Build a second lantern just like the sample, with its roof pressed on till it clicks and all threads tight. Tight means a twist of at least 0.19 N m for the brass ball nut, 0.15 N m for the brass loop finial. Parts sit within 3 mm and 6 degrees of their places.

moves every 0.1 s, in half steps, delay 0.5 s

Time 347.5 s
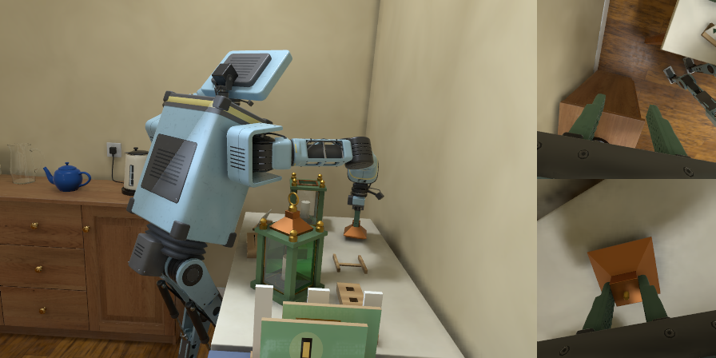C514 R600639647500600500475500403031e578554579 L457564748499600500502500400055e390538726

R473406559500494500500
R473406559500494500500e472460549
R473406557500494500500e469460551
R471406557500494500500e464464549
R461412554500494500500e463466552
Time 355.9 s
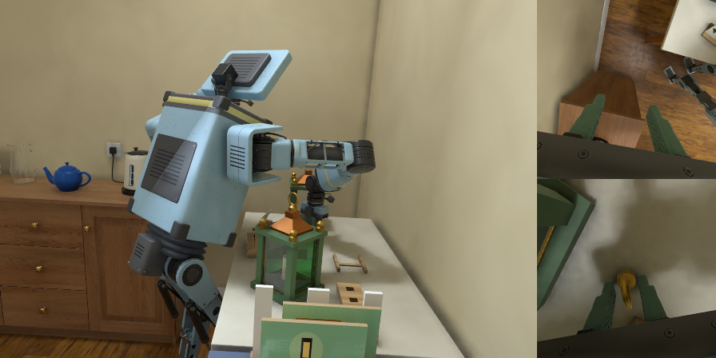C514 R554652636500600500571500429030e579558575 L457564748499600500502500400055e390538726

hold
hold
hold
hold
R500488500
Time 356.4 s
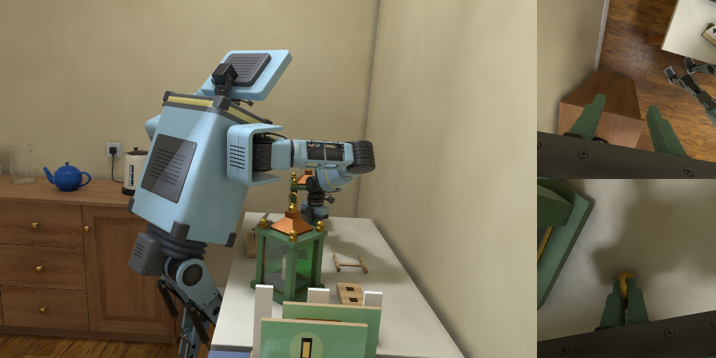C514 R554653636500600500571500429005e579559575 L457564748499600500502500400055e390538726

R500472500
R500446500
R500424500e502456482
R500406502e500446482
R500400500e498444480
R498396502500496500500e496446480
R501394506500490500500e494450482
R499396514498480500500e491452495
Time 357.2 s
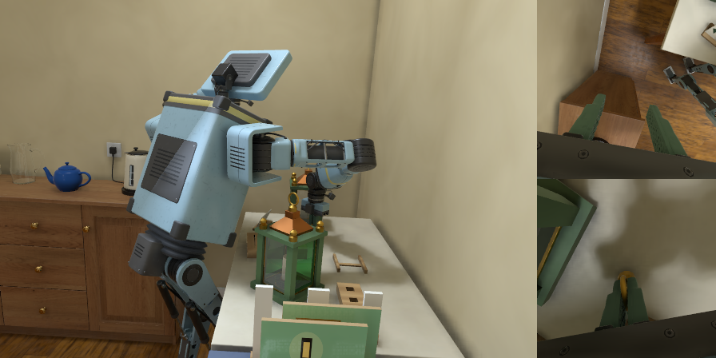C514 R554647636500600500571500429005e580556573 L457564748499600500502500400055e390538726

R498398522498468500500e489454507
R495404533500452500500e488460517
R494414541500438500500e486468527
R494432547500430500500e487478537
R494452549500426500500e488488543
